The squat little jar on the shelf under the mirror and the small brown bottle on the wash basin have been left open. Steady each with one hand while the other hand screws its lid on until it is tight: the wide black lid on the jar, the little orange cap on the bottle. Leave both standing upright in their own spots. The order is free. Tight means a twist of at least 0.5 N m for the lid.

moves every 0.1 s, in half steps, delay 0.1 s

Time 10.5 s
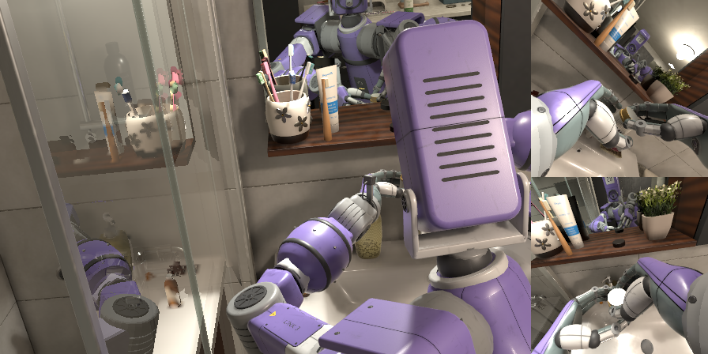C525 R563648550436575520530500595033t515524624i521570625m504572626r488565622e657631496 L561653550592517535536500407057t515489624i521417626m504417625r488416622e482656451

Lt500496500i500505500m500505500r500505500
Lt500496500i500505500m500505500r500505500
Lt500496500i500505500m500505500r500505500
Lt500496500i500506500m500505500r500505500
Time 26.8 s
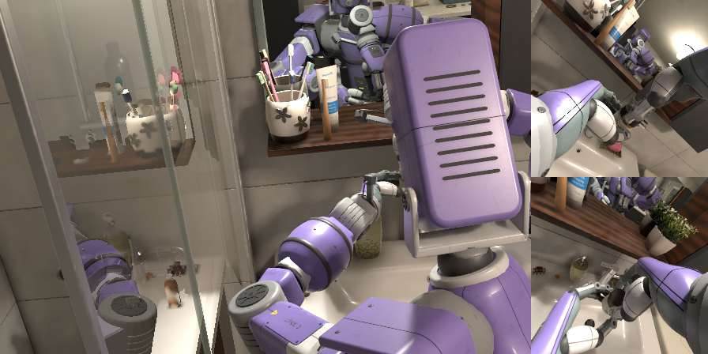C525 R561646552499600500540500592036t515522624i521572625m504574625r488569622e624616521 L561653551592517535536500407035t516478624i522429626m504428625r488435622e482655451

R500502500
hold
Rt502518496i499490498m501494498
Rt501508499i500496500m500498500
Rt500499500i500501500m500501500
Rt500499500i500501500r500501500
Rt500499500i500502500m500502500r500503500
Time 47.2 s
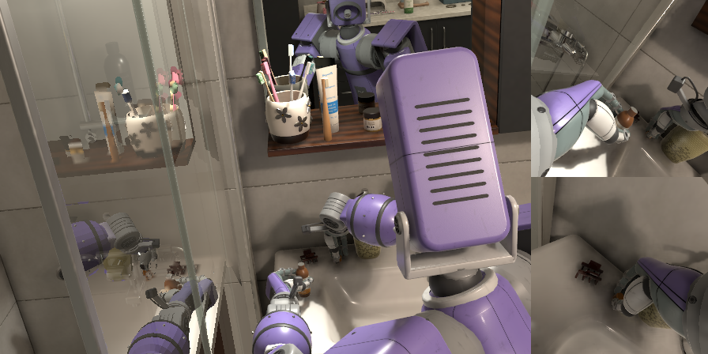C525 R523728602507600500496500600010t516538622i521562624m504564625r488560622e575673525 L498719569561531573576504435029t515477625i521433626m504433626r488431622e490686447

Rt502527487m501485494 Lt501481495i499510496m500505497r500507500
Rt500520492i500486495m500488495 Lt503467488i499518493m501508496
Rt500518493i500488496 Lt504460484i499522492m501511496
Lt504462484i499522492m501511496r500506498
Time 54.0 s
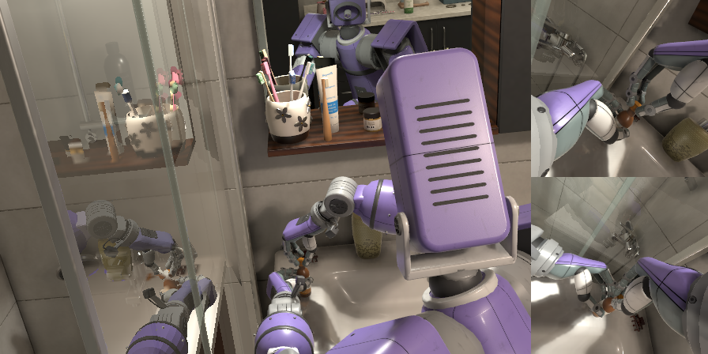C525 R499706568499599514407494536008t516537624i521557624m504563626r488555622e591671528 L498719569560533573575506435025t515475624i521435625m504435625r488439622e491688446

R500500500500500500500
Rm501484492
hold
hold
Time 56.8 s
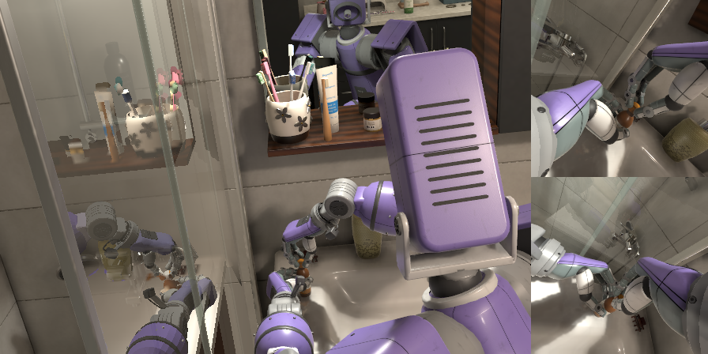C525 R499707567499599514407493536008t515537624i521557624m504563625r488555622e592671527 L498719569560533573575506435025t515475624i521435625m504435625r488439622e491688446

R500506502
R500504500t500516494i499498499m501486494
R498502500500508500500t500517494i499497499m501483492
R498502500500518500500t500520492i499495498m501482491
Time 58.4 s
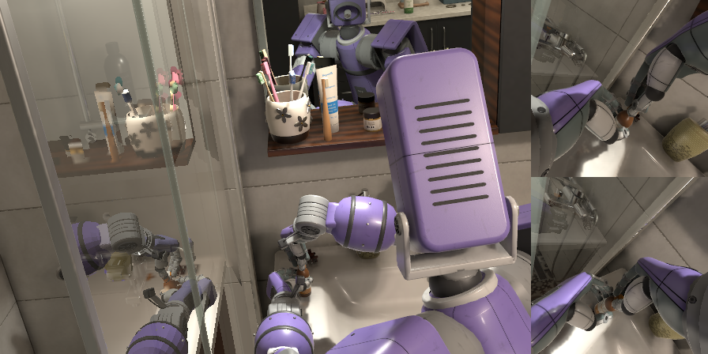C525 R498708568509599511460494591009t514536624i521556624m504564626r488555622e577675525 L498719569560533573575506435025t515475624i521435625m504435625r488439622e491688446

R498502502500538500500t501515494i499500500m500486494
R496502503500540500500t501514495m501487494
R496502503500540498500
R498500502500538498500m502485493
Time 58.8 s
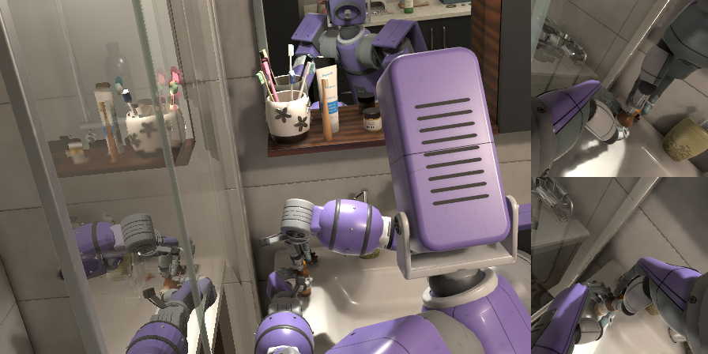C525 R497708568511599508487493599009t514537624i521557624m503564626r488555622e570674523 L498719569560533573575506435025t515475624i521435625m504435625r488439622e491688446

R498502502500532500500t501514495i500499500m501484493
R498502502500524500500i500498499
Rt501515495
R500502500500504500500 Lm501510497r500507497
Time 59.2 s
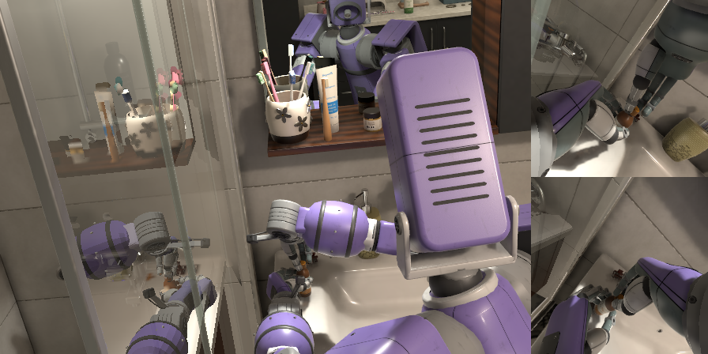C525 R497708569513599505508494599009t514537624i521557624m503564626r488555622e562673520 L498719569560533573575506435025t515475624i521435625m504435625r488439622e491688446

Ri499499500
hold
Rt501512496m502487495
Rt500504499i500499500m501496499
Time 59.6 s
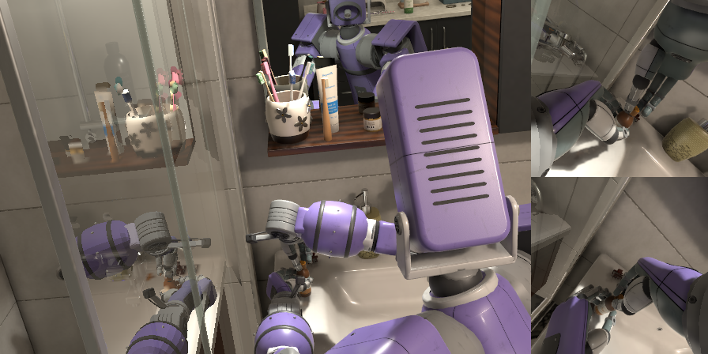C525 R497708569513599505508494599009t514537624i521557624m503564626r488555622e561673520 L498719569560533573575506435025t515475624i521435625m505435626r487439621e491688446

Rt500499500i501500500m500501500r500501500
Rt500499500i500501500r500502500
Rt500498500i500502500m500501500r500503500
Rt500498500i500503500m500502500r500503500
Rt500493500i500507500m500505499r500507500
Rt500492500i500511500m501506498r500509500
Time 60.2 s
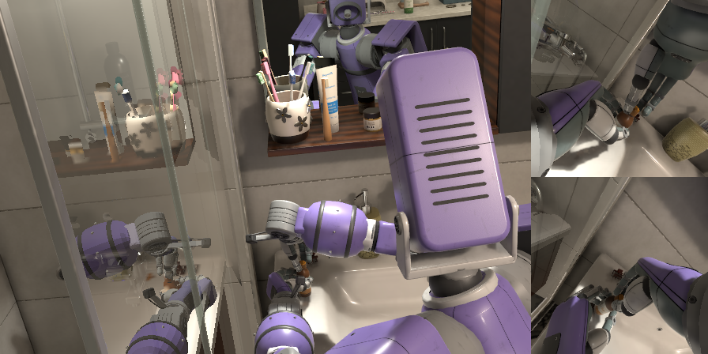C525 R497708569513599505508494599014t514534624i521559624m503567627r488558622e561673520 L498719569560533573575506435025t515475624i521435625m505435626r487439621e491688446

Ri500511501m501503499r500509500
Rt501496500i500504501m501499500
Rm500497500
hold
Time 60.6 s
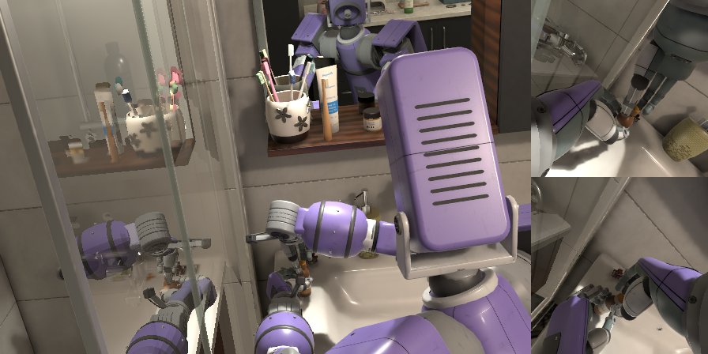C525 R497708569513599505508494599029t514527624i521570625m504571625r488568622e561673520 L498719569560533573575506435025t515475624i521435625m505435626r487439621e491688446

hold
R502498502497490507500
R504498501494480513500
R507500503491476518500
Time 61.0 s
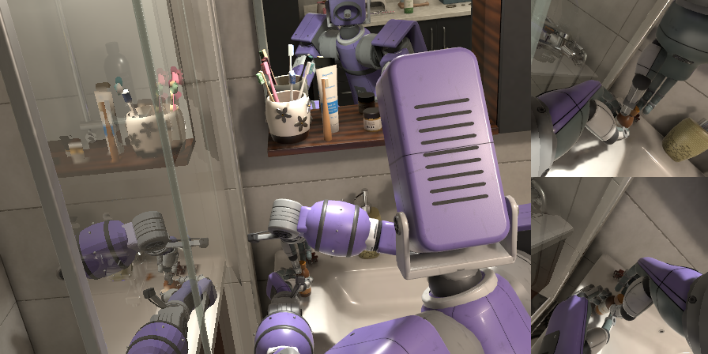C525 R497708569510599505504495600028t515526624i521568625m504569625r488569622e562674521 L498719569560533573575506435025t515475624i521435625m505435626r487439621e491688446

R506500501490474516500 Lt502462485i499522492m500511496r501506498
R504500499493468509500
R502500500497458505500
R502500500498442502500e553496513
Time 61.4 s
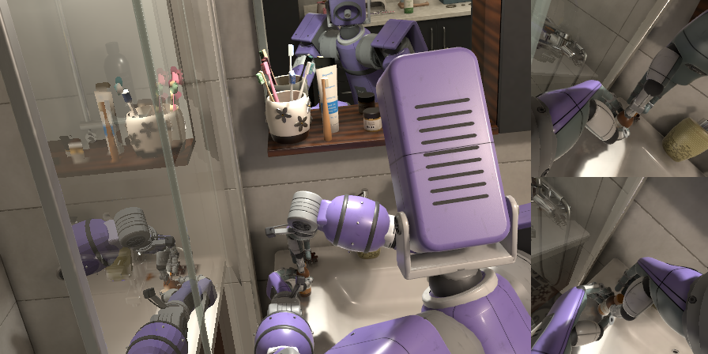C525 R498708568501600500483500599028t515526624i521568625m504569625r488569622e572676523 L498719569560533573575506435025t516475624i522435625m504435626r488439621e491688446

R504500497500426500500
R504500497500420500500
R504500499498418500500
R504502499498418500500
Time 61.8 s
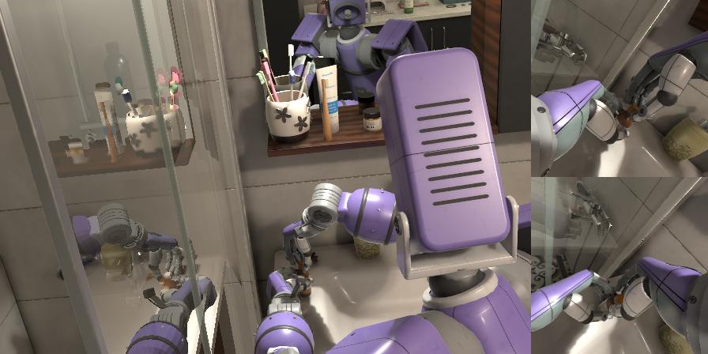C525 R498708568501600501436500577028t515526624i521568625m504569625r488569622e583675525 L498719569560533573575506435025t515475624i522435625m504435626r488439621e491688446

R504500499498418500500
R502500502498418500500
R502500502498420502500
R502500502500434502500
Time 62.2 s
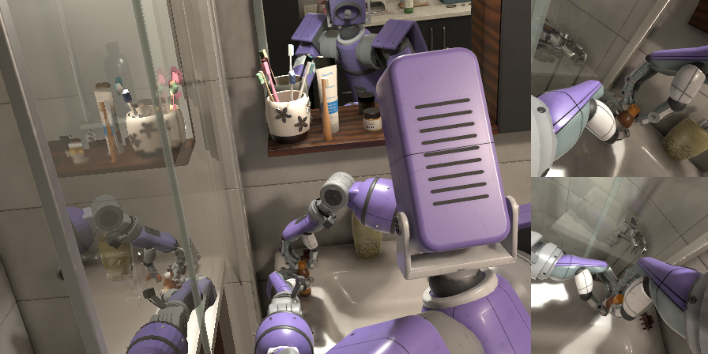C525 R499708568501600500404501528028t515526624i521568625m503569625r488569622e586673527 L498719569560533573575506435025t515475624i522435625m504435626r488439621e491688446

R502498502500450500500
R500498500500472500500
hold
hold
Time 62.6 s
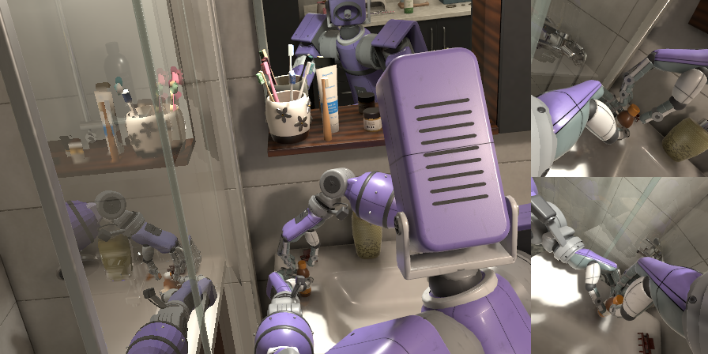C525 R499708568500600500400500498028t515526624i521568625m504569625r488569622e581670527 L498719569560533573575506435025t516475624i522435625m504435626r488439621e491688446

hold
R502502502t500504500i500494500m500495500r500494500
R504502501t500510500i500490500m500490500
R504502501t500508499i499495499m501498500
Rt500499500i500498500m501499500r500498500
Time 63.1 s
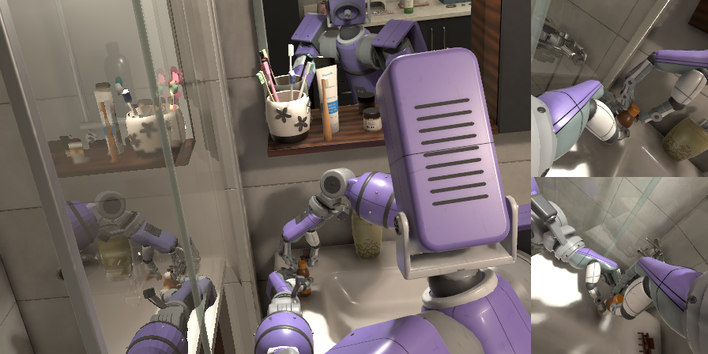C525 R500708568500600500400500498020t515529624i521563626m503564625r488564622e581671527 L498719569560533573575506435025t516475624i522435625m504435626r488439621e491688446

Rt500502499i500497499m501497499r500494500
Rt501517495i500488497m500492498r500493500
Rt503531487i499481493m500489496
R500500500500502500500t503527489i499484494
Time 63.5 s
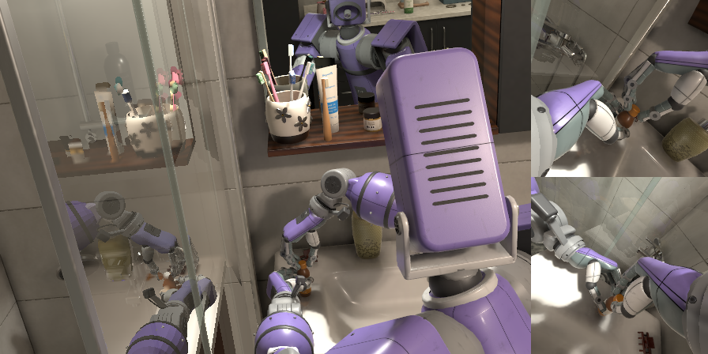C525 R500708568500600500400500498013t515533623i521559625m504563625r488558622e581671527 L498719569560533573575506435025t515475624i522435625m504435626r488439621e491688446

R498500500500520500500t502523491i498487495m501489496
R498500500500540500500r500499500
R498500500500564500500t502521492i499489496
R498500500500580500500t502524490i499487495m501487495r500498500e528506499
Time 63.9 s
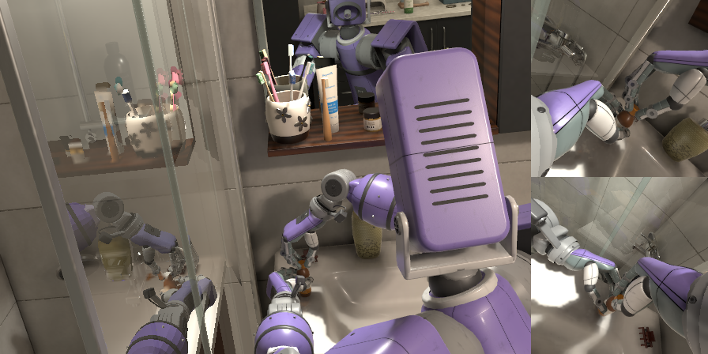C525 R500708568500600500401500512009t516536623i521557624m504563626r488556622e584672527 L498719569560533573575506435025t516475624i523435626m504435626r488440621e491688446

R496502501500588500500
R494502501500590500500
R494502501500592500500t502522491
R496502503502592500500t501521492i500489496m500487495
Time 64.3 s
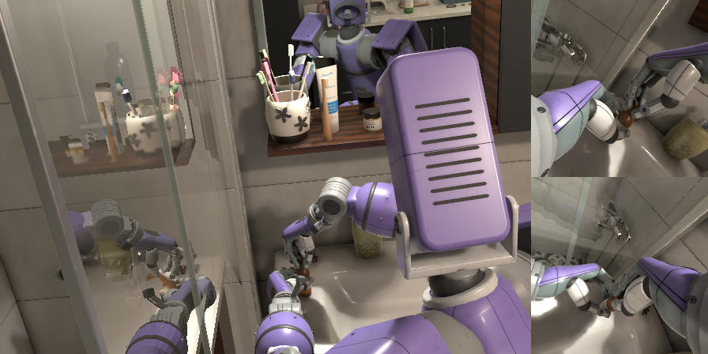C525 R499708568501600500425500566008t516536623i520556625m504563626r488554622e586674526 L499719569560533573575506435025t516475624i523435626m504435626r488440621e491687447

R496502503502592500500t501519492i500490496
R496502503500592500500t501518493m500488495
R496502503500590500500t501517494i499492497m501489496e420494485
R499502504500588498500t500515495i499493498
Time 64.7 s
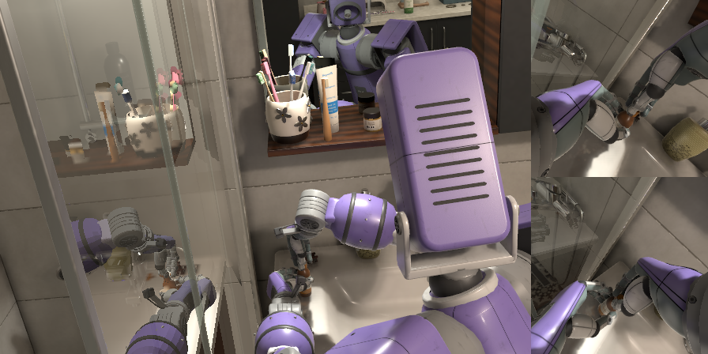C525 R498708569500600500481500598008t516536623i521556624m503563626r488554622e574676524 L498719569560533573575506435025t516475624i522435626m504435626r488440621e491688446

R500500502500576498500
R500500500500558500500t500515495i499494498
R500502500500532500500t500513496m501491497
Rt500512496i499495498m501492497 Lt502461483m500511495r501505498
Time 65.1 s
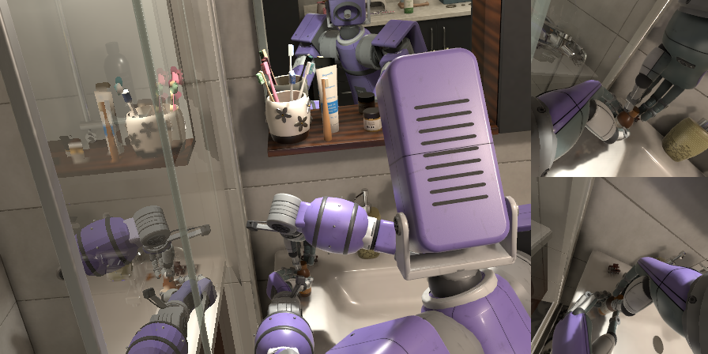C525 R498708570500600500534500594009t515535624i521556625m503563626r488554622e560673520 L498719569560533573575506435025t515476625i523435625m504435626r488440621e491688446

Rt500511497i499496499
Rt500510497i500497499
Rt500507498i500498499m501494498
Rt500503499i500499499m500498499
Rt500499500i499500500m500501500r500501500
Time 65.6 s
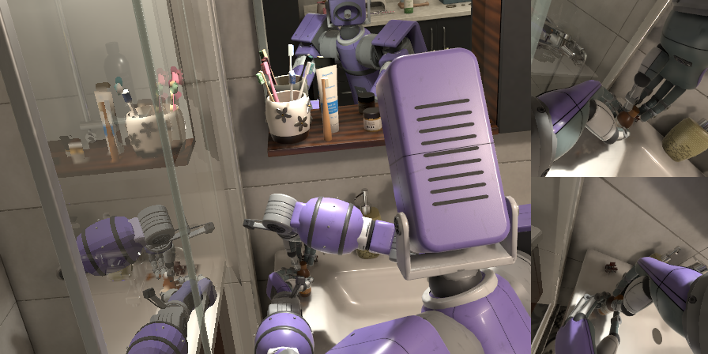C525 R498708570500600500539500592010t515535624i521556625m504563626r488554622e558673519 L498719569560533573575506435025t515476624i523435625m504435625r488439621e491688446

Rt500499500i500501500m500501500r500502500
Rt500498500i500502500m500502500r500503500
Rt500498500i500502500m500502500r500503500
Rt500494500i500508500m500505499r500507500
Rt500493500i499511500m500506499r500512500
